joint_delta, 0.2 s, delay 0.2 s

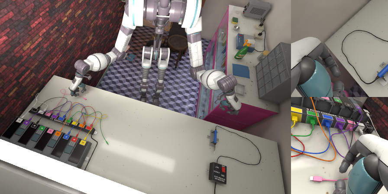R joints 3 17 37 112 10 -82 21, 460 -635 41, 7 6 -100, 65 -76 0, 7, tips 24 38 133, 26 78 135, 9 54 92. L joints 30 18 9 111 -15 -111 39, 621 483 200, 0 1 -100, -50 -87 -1, 3, tips 24 -41 133, 27 -75 135, 9 -55 93. Torso joints 568. Base. Camera 1072 -109 1102, -50 2 -86, -4 100 5

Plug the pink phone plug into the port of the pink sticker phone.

R471507478482574592417501t500500500i500500500m500500500 L500500500500500500500499t500500501i500500501m500500501 B500500500
